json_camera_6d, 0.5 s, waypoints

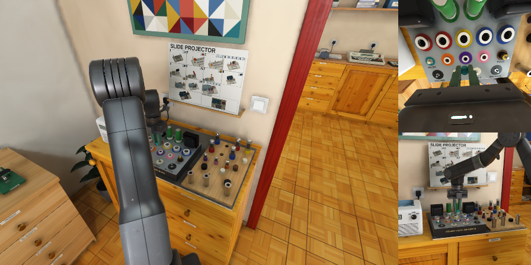R -199 46 898, 1 82 58, 89 26 -38, 16. Base. Camera 689, 0 -81 -58
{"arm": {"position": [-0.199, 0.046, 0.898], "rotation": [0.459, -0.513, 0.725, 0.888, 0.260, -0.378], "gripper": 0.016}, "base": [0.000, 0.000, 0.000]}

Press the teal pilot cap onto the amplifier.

{"arm": {"position": [-0.289, 0.028, 0.952], "rotation": [0.459, -0.513, 0.725, 0.888, 0.267, -0.373], "gripper": 0.000}, "base": [0.000, 0.000, 0.000]}
